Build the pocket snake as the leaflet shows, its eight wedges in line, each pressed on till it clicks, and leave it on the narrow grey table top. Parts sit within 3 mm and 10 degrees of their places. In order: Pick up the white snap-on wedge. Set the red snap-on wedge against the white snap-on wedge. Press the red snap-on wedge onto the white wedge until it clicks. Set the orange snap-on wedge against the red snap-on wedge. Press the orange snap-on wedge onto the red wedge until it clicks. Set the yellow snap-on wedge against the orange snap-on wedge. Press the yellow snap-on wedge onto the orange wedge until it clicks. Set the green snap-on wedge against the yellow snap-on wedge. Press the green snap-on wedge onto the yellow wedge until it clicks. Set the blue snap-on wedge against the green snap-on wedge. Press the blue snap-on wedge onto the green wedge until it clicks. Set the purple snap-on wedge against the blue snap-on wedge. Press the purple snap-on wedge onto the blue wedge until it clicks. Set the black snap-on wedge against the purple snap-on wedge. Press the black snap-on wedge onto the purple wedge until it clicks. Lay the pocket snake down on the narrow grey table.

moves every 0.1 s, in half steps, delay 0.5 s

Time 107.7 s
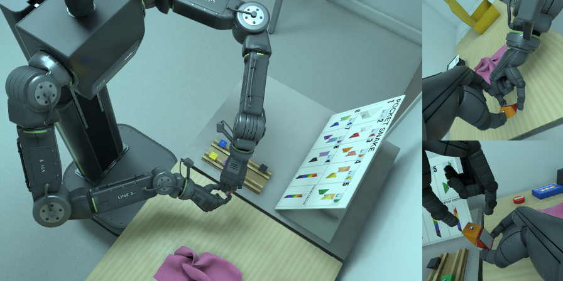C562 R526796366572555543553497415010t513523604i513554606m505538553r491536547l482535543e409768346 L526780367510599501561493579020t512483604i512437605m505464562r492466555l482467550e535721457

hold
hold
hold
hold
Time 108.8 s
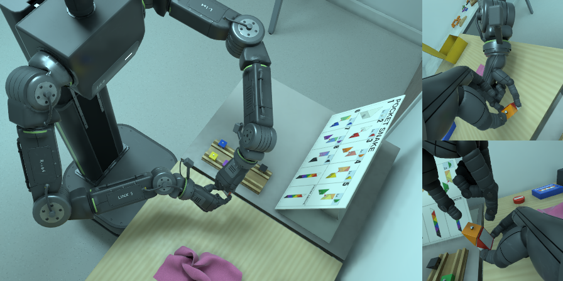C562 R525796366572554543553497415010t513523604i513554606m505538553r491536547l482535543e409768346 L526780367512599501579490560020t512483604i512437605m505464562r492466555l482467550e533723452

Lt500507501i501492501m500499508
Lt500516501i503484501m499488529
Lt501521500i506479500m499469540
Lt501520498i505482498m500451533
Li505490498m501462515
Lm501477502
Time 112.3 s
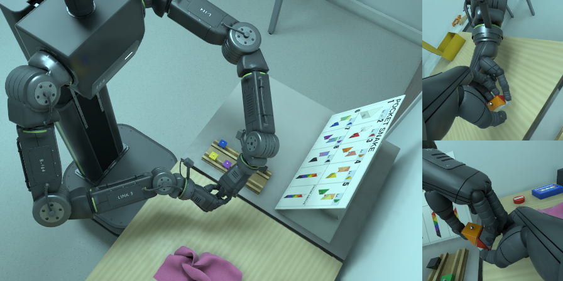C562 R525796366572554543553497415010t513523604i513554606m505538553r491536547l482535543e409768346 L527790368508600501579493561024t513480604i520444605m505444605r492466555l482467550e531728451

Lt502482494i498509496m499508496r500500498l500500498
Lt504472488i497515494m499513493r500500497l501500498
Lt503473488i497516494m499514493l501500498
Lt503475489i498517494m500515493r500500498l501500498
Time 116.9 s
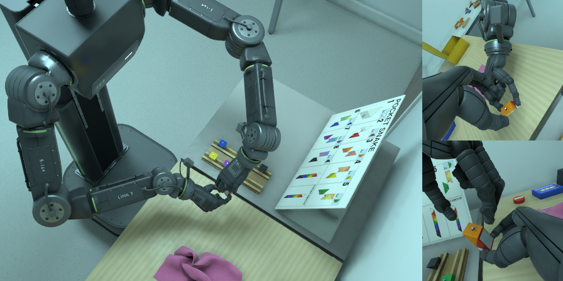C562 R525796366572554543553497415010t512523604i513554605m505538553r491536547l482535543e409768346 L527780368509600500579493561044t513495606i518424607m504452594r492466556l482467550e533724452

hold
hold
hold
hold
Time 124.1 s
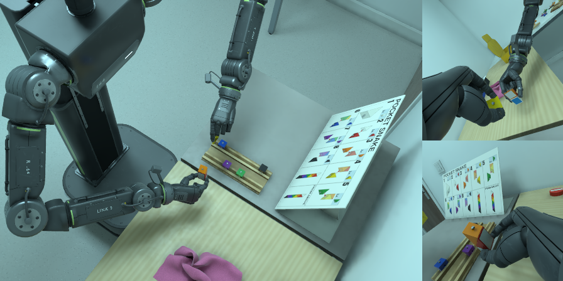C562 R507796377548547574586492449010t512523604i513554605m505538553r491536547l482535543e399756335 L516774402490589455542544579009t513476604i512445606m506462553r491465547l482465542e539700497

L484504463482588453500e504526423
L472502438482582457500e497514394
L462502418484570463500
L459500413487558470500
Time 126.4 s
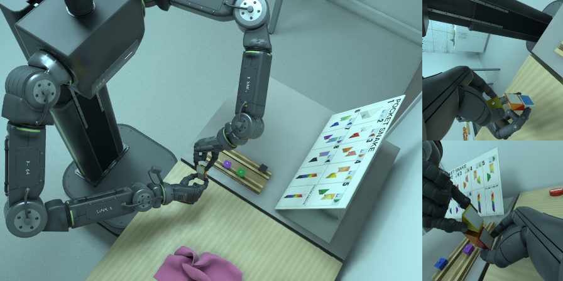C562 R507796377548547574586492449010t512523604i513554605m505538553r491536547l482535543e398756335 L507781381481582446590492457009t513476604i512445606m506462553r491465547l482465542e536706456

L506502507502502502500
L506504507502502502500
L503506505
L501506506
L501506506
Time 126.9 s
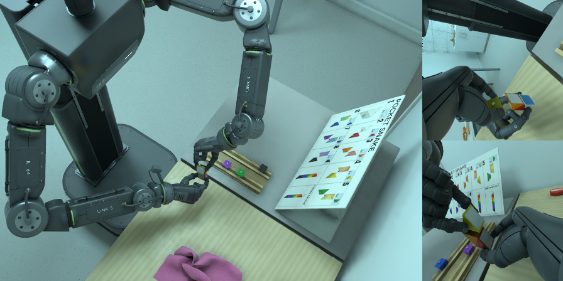C562 R508796377548547574586492449010t512523604i513554605m505538553r491536547l482535543e399756335 L507781381481582446590493457009t513476604i512445606m506462553r491465547l482465542e536706456

L501506506
L501504506
hold
hold
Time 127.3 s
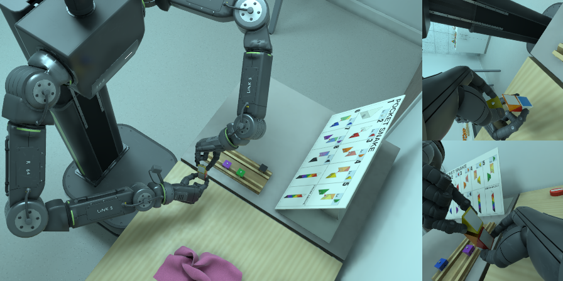C562 R508796377548547574586492449010t512523604i513554605m505538553r491536547l482535543e399756335 L508783382480583447590494456009t513476604i512445606m506462553r491465547l482465542e536707456

L498500502
hold
hold
Lt501493498i501508498r500499500
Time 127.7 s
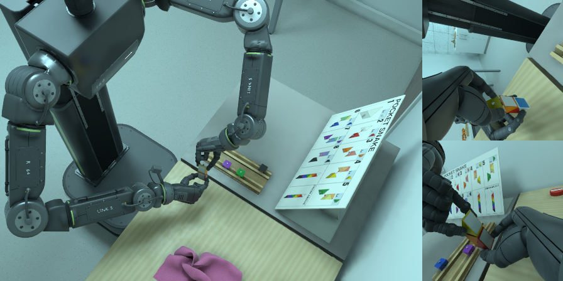C562 R508796377548547574586492449010t512523604i513554605m505538553r491536547l482535543e399756335 L508783382480583447590494456009t513476604i512445606m506462553r491465547l482465542e536707457

L498498502502500500500t501500500i500501500r500500499
Lt500501500i500499500r500501500
Lt500501500i500498500r500501500
Lt500502500i500498500
Lt500503500i500498500r500499500
Rt502514496i502487496 Lt500507500i500494500m500501504r500500503l500502502
Lt500505500m500502506l500502504
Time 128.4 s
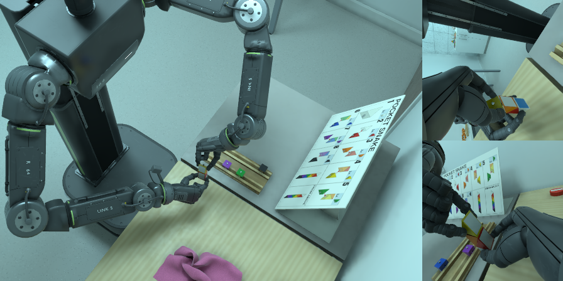C562 R508796377548547574586492449010t512523604i513554605m505538553r491536547l482535543e399756335 L508784382480583448590494456012t513477605i512444606m506462553r491465547l482465542e536707456

L501492506i500497499m500502506r500501506l500501503
L503484512m500500505l501501505
L504474520m500499504r500500502
L505468523500496502500r500500502
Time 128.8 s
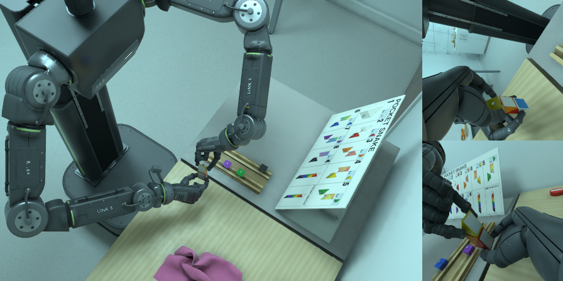C562 R508796377548547574586492449010t512523604i513554605m505538553r491536547l482535543e399756335 L508784382480583448590494456016t513480604i512441606m506462553r492465548l482465543e536707456

L507470523502484510500
L506474519507468521500r500500502l500500501
L503488514512446536500
Re502502500 L500496508515428548500e515532558
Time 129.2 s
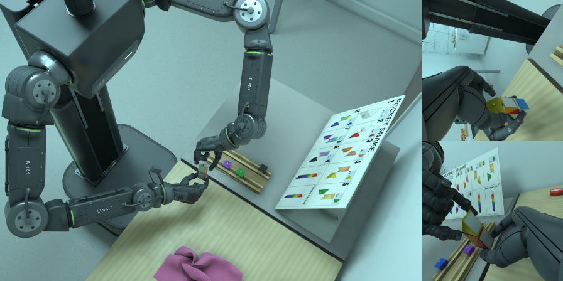C562 R508796377548547574586492449010t513523604i513554605m505538553r491536547l482535543e399756335 L509781384480583448590494456020t513484604i512438605m506464561r492466553l482467548e537705458

L501504506516414556500
L499506504517408558500
L499504504519408559500
L499504504517408560500
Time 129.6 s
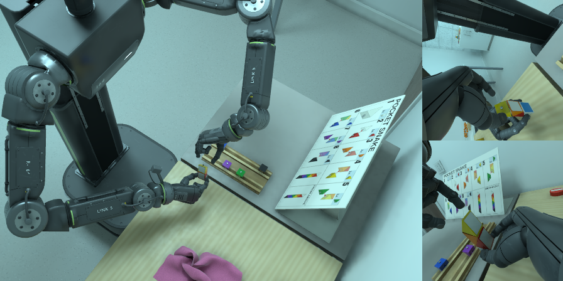C562 R507796377548547574586492449010t513523604i513554605m505538553r491536547l482535543e399756335 L510777387481583448595501467021t513484604i512437605m506463562r492466555l482467550e539705465

L499502504517410558500
L499502504516416554500
L499500504513434542500
L499500504508454529500
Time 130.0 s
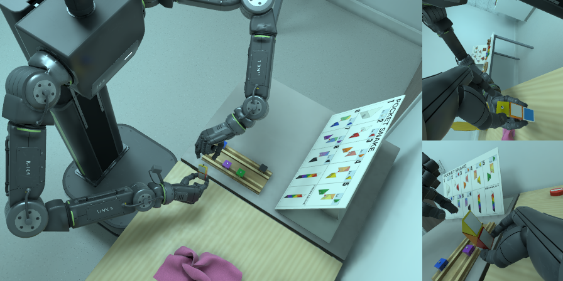C562 R508796377548547574586492449010t513523604i513554605m505538553r491536547l482535543e399756335 L510778387481582446592533518021t513484604i512437605m506463562r492466555l482467550e541712478

L498500502503474516500
hold
hold
hold
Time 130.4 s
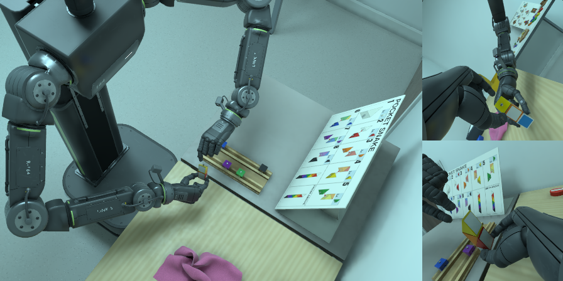C562 R508796378548547574586492449010t513523604i513554605m505538553r491536547l482535543e399756335 L510778387481582446550555566021t513484604i512437605m506463562r492466555l482467550e540721491

hold
hold
Lt500501500i500499501m500500501
Lt500507501i501493501m499500508
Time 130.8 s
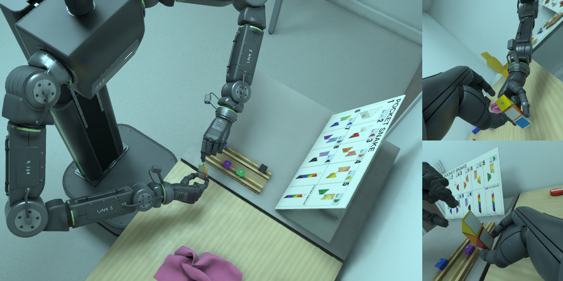C562 R508796377548547574586492449010t513523604i513554605m505538553r491536547l482535543e399756335 L510778388482582445539557572021t513484604i512437605m506463562r492466555l482467550e539725494

Lt500516501i502484501m498488529
Lt500522500i505480500m497464540
Lt500520498i506482499m499452533
Li505489498m502463514
Lm503479501
Lm502490499
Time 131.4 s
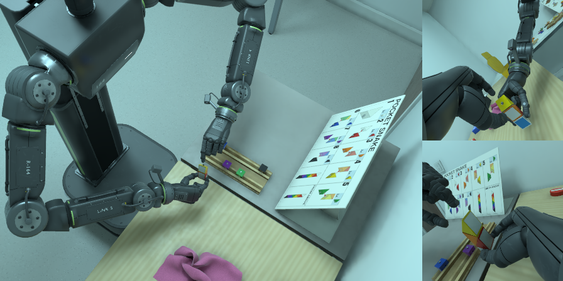C562 R508796377548547574586492449010t513523604i513554605m505538553r491536547l482535543e399756335 L510778388482581445539557572026t512487605i513433606m505464567r492466555l482467550e539725494

hold
L498498500t500495501i501506501m500508500
L497500497t500490501i500512501m500512500
L497502495t500487501i500512500m500512500
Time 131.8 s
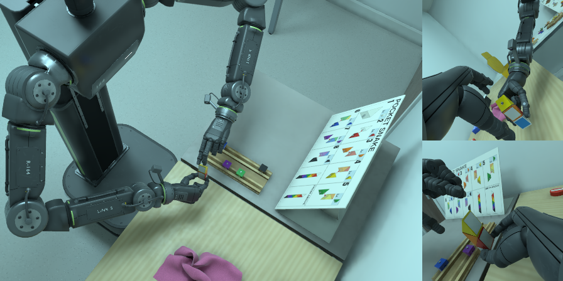C562 R508796377548547574586492449010t513523604i513554605m505538553r491536547l482535543e399756335 L510778388482581445539557572081t512509604i519413605m504418606r492466555l482467550e539725494

L494506491502500500500t500488500i500511500m500512500
L494508489t500489500i500511500m500511500
L493508487502500500500t500495500i500505500m500505500
L493512487502500500500t500495500i500504500m500504500
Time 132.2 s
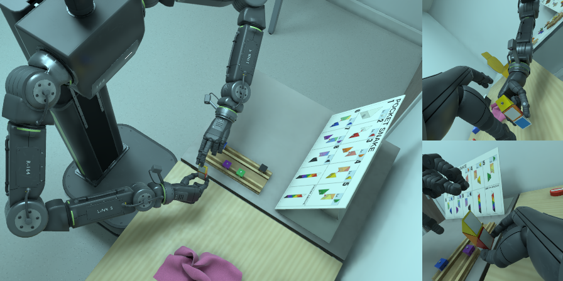C562 R508796377548547574586492449010t513523604i513554605m505538553r491536547l482535543e399756335 L510778387482581445539557572079t512507604i520415605m506416605r492466555l482467550e539725494

L493514487t500498500i500501500m500501500
L492518490t501488499i500506500m500506499r500500499l500500499
L494518491t500498500i500502500m500501500r500500501l501500500
L496518493t501490499i500506499m500505499r500500499l500500499
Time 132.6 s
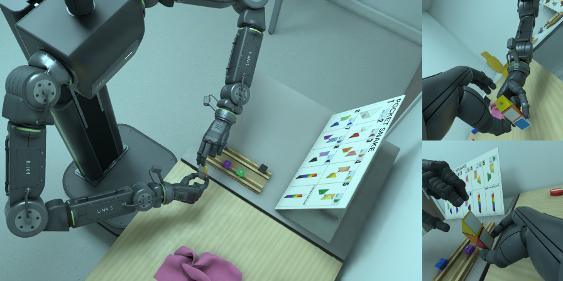C562 R508796377548547574586492449010t513523604i513554605m505538553r491536547l482535543e399756335 L509780385482582446539557573048t513492605i520431605m505431605r492466555l482467550e539726491

L496516493t500503500i500499500m500498501r500500501l500500501
L497514495
L498510498
Lt500496500i500505500m500505500
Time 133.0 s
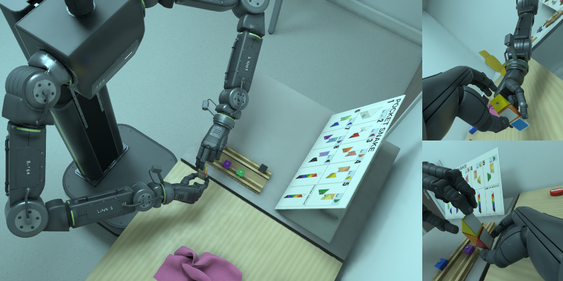C562 R508796377548547574586492449010t513523604i513554605m505538553r491536547l482535543e399756335 L508782383482582446539556573038t513485604i520434605m505435605r492466555l482467549e539728489

L498502500t500495500i500505500
L498500500502500502500i500505500m500506500
Lt500496500i500505500m500506500
Li500505500
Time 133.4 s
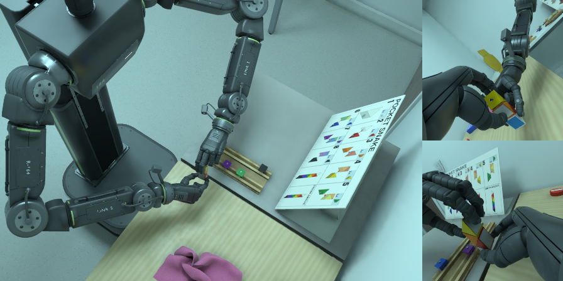C562 R508796377548547574586492449010t513523604i513554605m505538553r491536547l482535543e399756335 L508785382482582446539556573039t513486604i520435605m505434606r492466556l482467550e538730487

Lt500497500
Lt499496500i500505500m500506500
L498498502498500498500i500505500
Lt500496500i500505500m500506500
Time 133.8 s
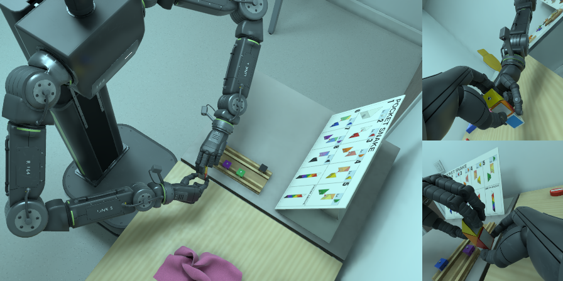C562 R508796377548547574586492449010t513523604i513554605m505538553r491536547l482535543e399756335 L508786382481583447539556573028t513482604i520440605m505440606r492466556l482467550e538730487

Lt500496500i500506500m500506500
Lt500501500i500506500m500501500
Lt500496499i500502499m500503498
Lt501485495i499505497m499506496r500500498l500500498
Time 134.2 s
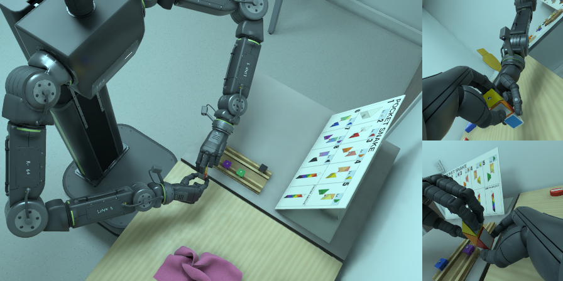C562 R508796377548547574586492449010t513523604i513554605m505538553r491536547l482535543e399756335 L508786382481583447539556574020t513478604i520445606m505446606r492466556l482467550e538730487

Lt503474491i498509496m499511495l501500498
Lt504469486i497514494m499514493r500500497
Lt504471487l501499498
R498500502 Lt504471487i498515493m499515492r500500498l501500498
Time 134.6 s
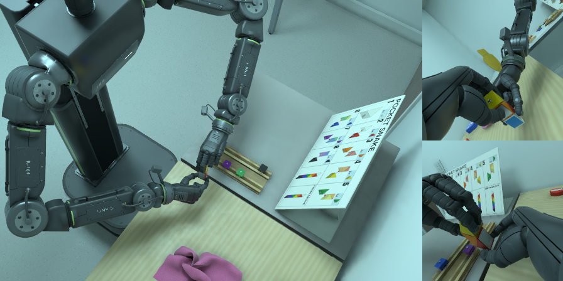C562 R508796377548547574586492449010t512523604i513554605m505538553r491536547l482535543e399756335 L508785382482582446539556573016t512478605i520450606m506449606r492466556l482467550e538730487

Lr500500498l500500498
Lr500500498l500500498
Li497514494r500500498l500500498
Lr500500498
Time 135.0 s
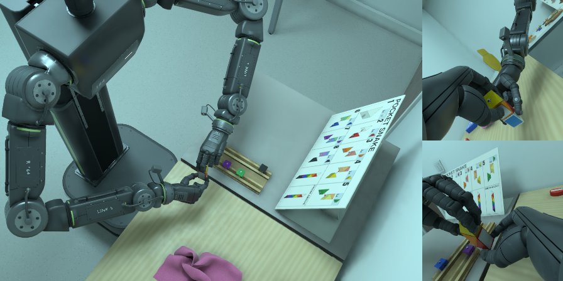C562 R508796377548547574586492449010t513523604i513554605m505538553r491536547l482535543e399756335 L508786382482582446539556573011t513474604i519450605m506450605r492466553l483467548e538730487

Lr500500498l500499498
Lr500499498
hold
Ll500499499
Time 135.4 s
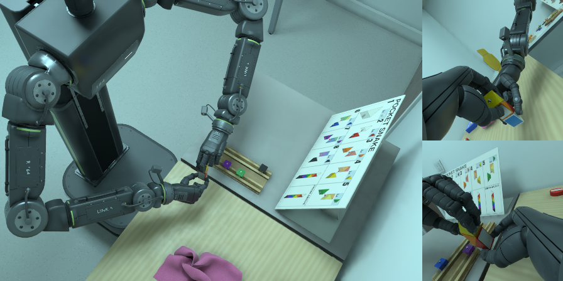C562 R507796377548547574586492449010t513523604i513554605m505538553r491536547l482535543e399756335 L508786382482583446539556573011t513474604i520451605m506450605r492466551l482467546e538730487

Lr500499499
hold
hold
Lt503471487r499499499
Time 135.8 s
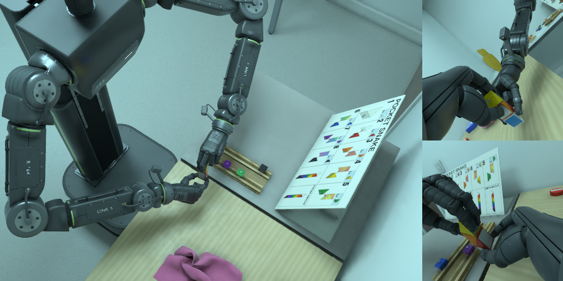C562 R507796377548547574586492449010t513523604i513554605m505538553r491536547l482535543e399756335 L508786382482583446539556573011t513474604i518451605m506450605r492465548l482465543e538730487

hold
Lt501485495i500507498m499508497
Lt501500500i500500501m500501500r501501500
Lt500501500i500499500m500499500
Lt500501500i499499499m500499499
Lt500501499i499498499m500498499
Lt500502500i500497500m500498500
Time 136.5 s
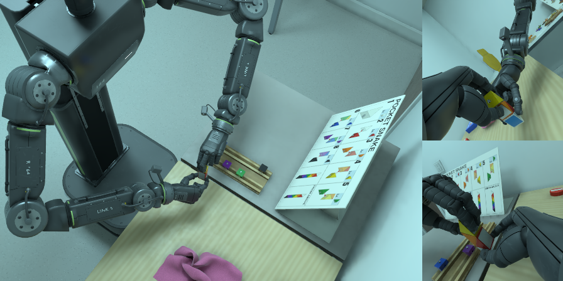C562 R507796377548547574586492449010t513523604i513554605m505538553r491536547l482535543e399756335 L508786382482583446539556573012t512475604i518450605m506450606r491464547l482465543e538730487

L501494504t500507500i501490500m500490500r499500503l500501503
L501486506t500509500i501489500m500489500r499501503
L503474514t500506500i501492500r500501506l501502503
L505462523i501496500m499496500l500501504
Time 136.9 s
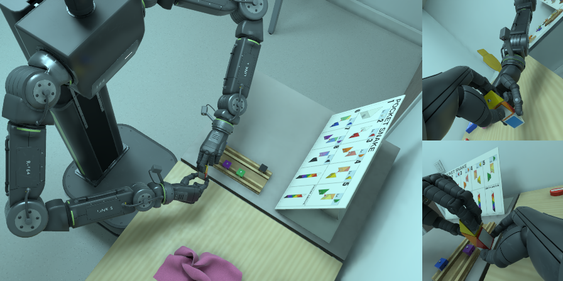C562 R508796377548547574586492449010t513523604i513554605m505538553r491536547l482535543e399756335 L508786382482582446539556573017t512478604i517448605m506447605r492465547l482465543e538730487

L506460529m499499500r500500502
L506466527r500500502
L504478520i501500500l500500501
Lr500500502l501500501
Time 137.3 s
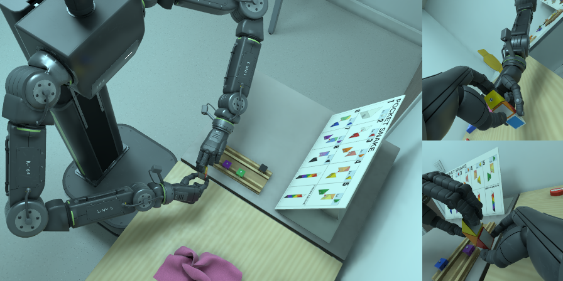C562 R508796377548547574586492449010t513523604i513554605m505538553r491536547l482535543e399756335 L509783383482582446539556573036t512485604i519437605m506437605r492466552l482467546e539729488

hold
hold
L498500498t500502500i500497500m500497500
L497502497
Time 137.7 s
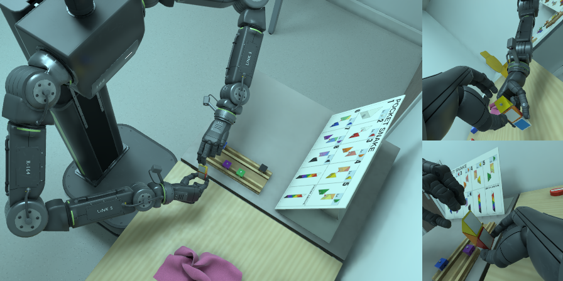C562 R507796378548547574586492449010t513523604i513554605m505538553r491536547l482535543e399756335 L510778387482582446539556573037t512486604i519436605m506436605r492466554l482467549e539724493

L495506495498500500500
L494510493
L494512491496500501500
L495514489497500503500
L495516489
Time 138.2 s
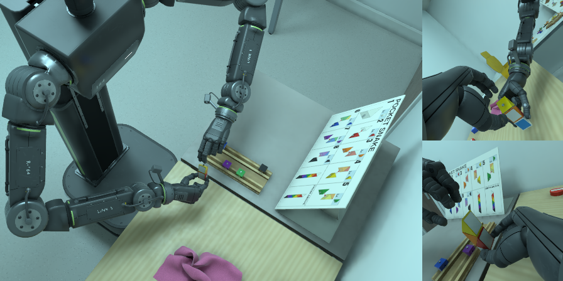C562 R508796377548547574586492449010t513523604i513554605m505538553r491536547l482535543e399756335 L510778387482582446539556573039t512486604i520435605m506435605r492466555l482467550e539723493

L494518489
L494520489498500500500
L494520493
L497518495
